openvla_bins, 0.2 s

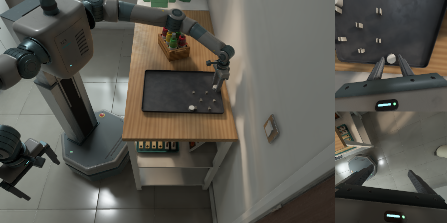R -432 229 794, -4 59 81, -45 71 -54, 128. L 301 -155 1443, -4 60 80, -22 -79 57, 49. Base. Camera 1941, 4 -59 -80

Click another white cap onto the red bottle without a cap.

128 128 128 128 128 128 255 128 128 128 128 128 128 97 128 128 128
